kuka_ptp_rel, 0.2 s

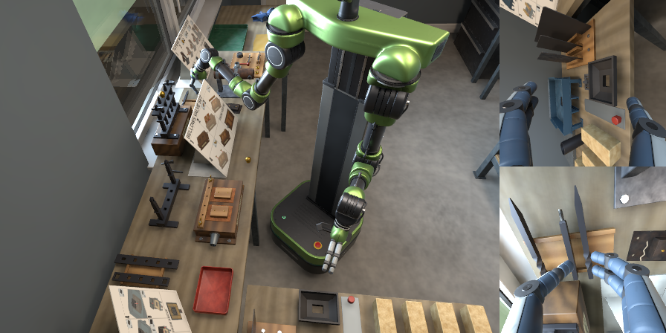R joints 89 24 90 29 -81 150, 164 -786 90, 13 4 -99, -61 79 -5, 25, tips 0 -22 145, 12 21 147, -12 21 147. L joints 21 -15 131 4 -100 3, 469 357 94, 78 28 -56, -50 -27 -83, 126, tips 0 75 145, 12 -74 147, -12 -74 147. Torso joints 591. Base. Camera 942 551 1214, -40 -50 -77, -73 68 -6

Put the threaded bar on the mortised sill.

R: PTP_REL {A1 0.14, A2 4.77, A3 -9.57, A4 3.37, A5 0.01, A6 -1.51}
R: GRIP(25.0)
L: PTP_REL {A1 0.10, A2 0.02, A3 -0.05, A4 0.05, A5 0.01, A6 -0.08}
